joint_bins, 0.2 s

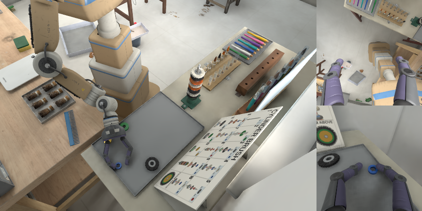R joints 4 43 -41 69 44 -41 158, 397 -640 21, 56 -72 -40, -79 -61 -1, 33, tips 0 -25 147, 0 24 146. L joints 148 -1 -146 66 -78 73 -138, 421 213 479, 0 0 -100, 0 -100 0, 126, tips 0 75 146, 0 -74 147. Torso joints 575. Base. Camera 622 -822 804, -20 51 -83, 93 37 1

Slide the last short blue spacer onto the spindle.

130 122 134 126 128 130 120 65 128 128 128 128 128 128 128 128 128 128 128 128 128 255 128 128 128 128 128 128 128 128 128 128
